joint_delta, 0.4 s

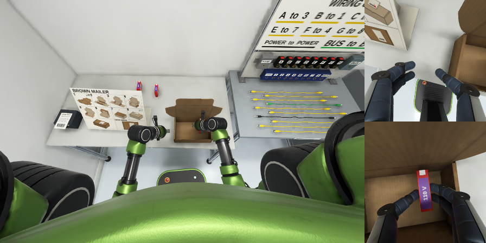R joints -5 -17 113 32 -71 89, 438 -160 849, 36 -14 -92, -12 -99 10, 17, tips 0 -18 145, 12 15 146, -12 15 146. L joints -16 -22 129 27 -77 101, 389 110 923, 37 11 -92, 4 -99 -10, 40, tips 0 29 145, 12 -28 146, -12 -28 147. Torso joints 695. Base. Camera 92 -5 1678, 42 -4 -91, -8 -100 0

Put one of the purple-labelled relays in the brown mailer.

R504499464514531470485t500515494i500488496m500488496 L500500500500500500501t500500500i500500500m500499500
